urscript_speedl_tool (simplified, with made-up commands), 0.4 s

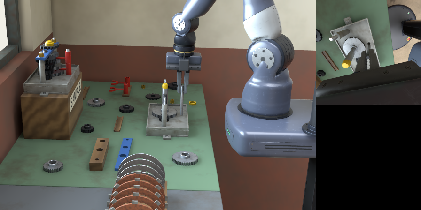R 91 554 1583, -1 100 0, 100 1 -3, 9. Camera 669, 1 36 93, 100 -2 0

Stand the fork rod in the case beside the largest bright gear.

speedl(in_tool([-0.001, 0.000, 0.021, 0.00, 0.00, 0.00]), a=5)
rq_move(241)
